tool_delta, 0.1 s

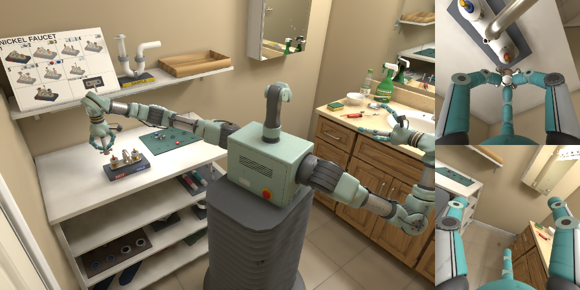R 628 567 1035, -52 9 85, 85 4 52, 142, tips 0 -82 147, 71 41 147, -71 41 147. L -525 727 1115, 0 100 0, 46 0 -89, 18, tips 0 18 132, 16 -10 133, -13 -8 133. Base. Camera 861, -1 54 84, 100 1 0

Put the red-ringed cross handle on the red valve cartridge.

R500500500500500500500 L500501500500500500485t500491495i484507488m513507491 B500500500
